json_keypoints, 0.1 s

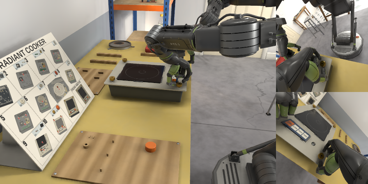R 467 -108 69, -1 -1 -100, 100 9 -1, 21, tips 16 22 106, 17 71 108, 6 44 67, -10 41 59, -22 40 54. L 472 106 72, 1 3 -100, 71 70 3, 20, tips 17 -23 106, 17 -72 107, 7 -44 68, -10 -42 59, -22 -41 54. Base. Camera 462 985 506, 17 -87 -47, -98 -19 0
{"right": {"points": [468.2, -106.1, 189.3, 446.3, -109.5, 69.6, 487.2, -105.8, 69.0], "thumb": [16.4, 21.6, 106.0], "index": [17.0, 71.2, 107.7], "middle": [6.4, 44.1, 67.5], "ring": [-9.6, 40.6, 59.4], "little": [-21.5, 39.9, 53.6]}, "left": {"points": [470.6, 102.3, 191.6, 485.8, 120.3, 72.2, 457.4, 92.3, 71.1], "thumb": [16.6, -23.0, 106.2], "index": [16.9, -71.5, 107.4], "middle": [6.7, -44.2, 67.8], "ring": [-9.8, -41.8, 59.4], "little": [-21.8, -41.0, 54.0]}, "base": [0.0, 0.0, 0.000]}

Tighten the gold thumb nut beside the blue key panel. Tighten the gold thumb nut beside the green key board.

{"right": {"points": [468.7, -105.8, 192.8, 449.9, -117.0, 73.0, 486.2, -96.0, 72.7], "thumb": [16.6, 21.9, 106.4], "index": [16.9, 72.1, 107.5], "middle": [6.4, 43.8, 72.9], "ring": [-9.7, 40.8, 63.6], "little": [-21.2, 38.6, 57.0]}, "left": {"points": [470.0, 103.3, 194.9, 477.8, 124.9, 75.4, 464.0, 86.8, 74.4], "thumb": [16.5, -22.3, 106.5], "index": [16.7, -72.4, 107.4], "middle": [6.7, -43.7, 72.2], "ring": [-9.9, -42.1, 61.1], "little": [-21.3, -39.9, 56.9]}, "base": [0.1, 0.0, 0.000]}
